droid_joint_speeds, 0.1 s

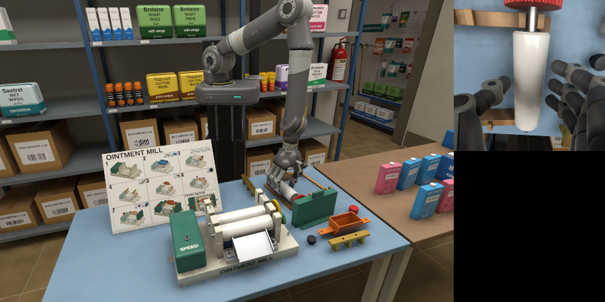R joints -60 58 -7 120 32 5 80, 312 306 60, 4 -6 -100, 52 -85 7, 56, tips 0 -40 176, 30 39 178, 0 39 178, -30 39 178. Torso joints 968. Base. Camera 1247 193 664, -89 -13 -43, -13 99 -3

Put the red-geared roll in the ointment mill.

[0.04, 0.04, 0.02, -0.02, 0.00, -0.03, -0.01, 0.62, 0.000, 0.000, 0.000, 0.000, 0.000, 0.000, 0.000, 0.000, 0.000, 0.000, 0.000, 0.000, 0.000, 0.000, 0.000, 0.00]
